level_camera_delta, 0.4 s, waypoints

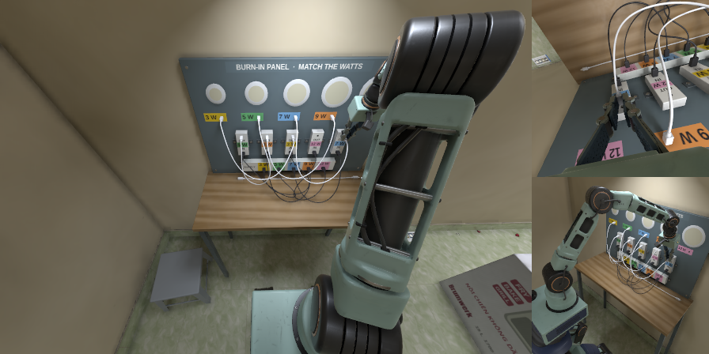R 335 416 632, -1 93 37, -100 0 -2, 11. Base. Camera 684, 0 72 69, 100 0 0

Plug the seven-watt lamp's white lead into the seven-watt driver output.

R499500515500500500489
